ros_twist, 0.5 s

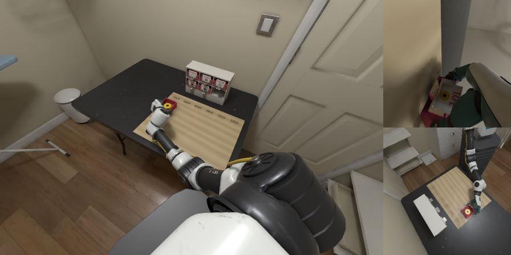R 651 -339 778, 30 -77 -56, 93 36 -1, 80, tips 15 2 126, 24 97 127, 6 96 125, -10 40 62, -21 40 56. Base. Head -40 49. Camera 87 -53 1387, 44 -42 -79, -64 -77 5

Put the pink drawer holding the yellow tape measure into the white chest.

twist: {linear: {x: -0.012, y: -0.016, z: 0.039}, angular: {x: 0.00, y: 0.00, z: 0.00}}
gripper: {position: 0.065}
thumb: {thumb_x: 0.002, thumb_y: 0.003, thumb_z: -0.001}
index: {index_x: 0.000, index_y: 0.000, index_z: 0.000}
middle: {middle_x: 0.000, middle_y: 0.000, middle_z: 0.000}
ring: {ring_x: 0.000, ring_y: 0.002, ring_z: -0.007}
little: {little_x: -0.001, little_y: 0.002, little_z: -0.008}
cmd_vel: {linear: {x: 0.000, y: 0.000}, angular: {z: 0.000}}
head: {pan: 0.00, tilt: 0.00}
